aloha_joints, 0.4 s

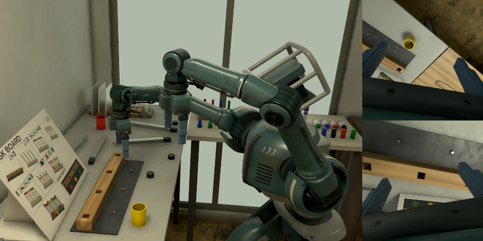R joints 111 48 -94 81 -78 103 -146, 510 -302 145, 0 1 -100, 1 100 1, 110. L joints 149 2 -121 62 -28 101 -130, 417 4 325, 0 0 -100, 0 100 0, 110. Torso joints 245. Base. Camera 764 947 763, -34 -87 -37, -94 35 3
[2.594, 0.027, -2.103, 1.077, -0.486, 1.759, -2.277, 1.00, 1.937, 0.844, -1.638, 1.415, -1.358, 1.806, -2.543, 1.00, 0.245, 0.000, 0.000, 0.000]

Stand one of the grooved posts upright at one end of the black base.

[2.596, 0.029, -2.103, 1.080, -0.486, 1.759, -2.277, 1.00, 1.938, 0.845, -1.638, 1.417, -1.358, 1.806, -2.541, 1.00, 0.245, 0.028, -0.061, 0.048]
